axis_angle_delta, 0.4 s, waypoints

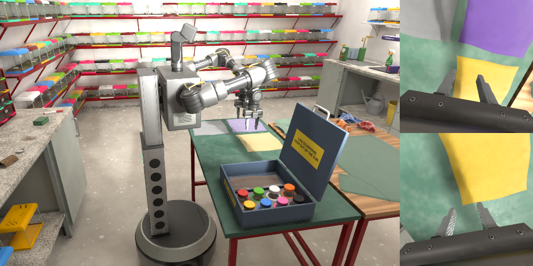R 487 -50 141, -1 0 -100, 99 -13 -1, 47. L 509 138 141, 0 0 -100, 99 -13 0, 46. Base. Camera -219 -1416 799, 24 88 -42, 96 -27 0

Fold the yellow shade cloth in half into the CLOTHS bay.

right position: 9.2 -3.1 -9.4; rotation: -0.06 -0.13 0.99 2.5
left position: 8.5 -3.2 -9.3; rotation: 0.03 0.00 1.00 2.2
base: 0.0 0.0 0.0
